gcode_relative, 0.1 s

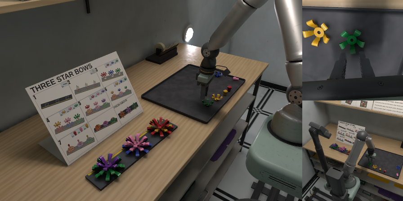R 429 -91 857, 0 0 -100, -10 99 0, 24. Camera 50 863 1455, 49 -68 -53, -81 -59 0

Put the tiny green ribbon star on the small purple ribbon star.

G91 G1 X0.0 Y-0.2 Z-6.2
